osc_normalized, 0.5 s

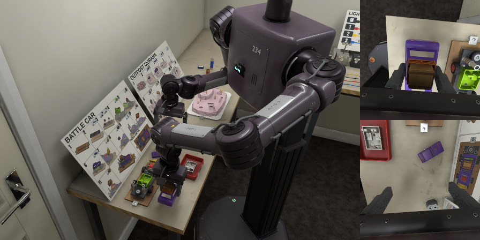R 303 -235 122, 0 0 -100, 75 -66 0, 110. L 430 31 72, 0 0 -100, 67 -74 0, 53. Base. Camera 707 668 946, -35 -70 -62, -89 45 0

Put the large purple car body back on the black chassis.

[0.001, 0.000, -0.003, 0.000, 0.000, 0.000, -1.00, 0.184, -0.329, 0.193, 0.000, 0.000, 0.000, 0.21, 0.000, 0.000, 0.000]
